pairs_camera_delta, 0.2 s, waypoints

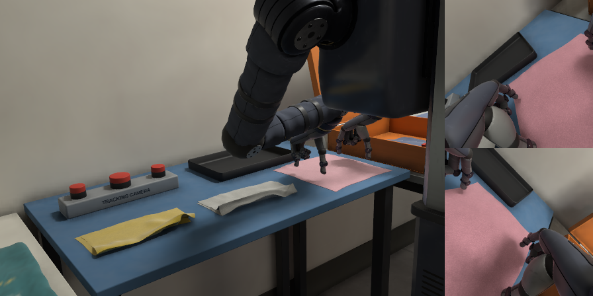R 409 15 1396, 6 96 26, -72 -14 68, 58, tips 15 -3 124, 15 96 125, 6 43 74, -10 40 66, -21 39 59. L 251 52 1288, 6 96 26, 62 17 -76, 58, tips 15 3 124, 15 -96 125, 6 -44 74, -10 -40 66, -21 -39 60. Base. Camera 441, -6 -96 -26

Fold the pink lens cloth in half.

R: position x=+1 y=+15 z=+4 grip=+3 thumb thumb_x=+0 thumb_y=-2 thumb_z=+0 index index_x=+0 index_y=+1 index_z=+0 middle middle_x=+0 middle_y=+0 middle_z=+0 ring ring_x=+0 ring_y=+0 ring_z=+0 little little_x=+0 little_y=+0 little_z=+0 | L: position x=+0 y=+15 z=+5 rotation rx=+0.0 ry=+0.0 rz=-0.1 grip=+3 thumb thumb_x=+0 thumb_y=+2 thumb_z=+0 index index_x=+0 index_y=-1 index_z=+0 middle middle_x=+0 middle_y=+0 middle_z=+0 ring ring_x=+0 ring_y=+0 ring_z=+0 little little_x=+0 little_y=+0 little_z=+0
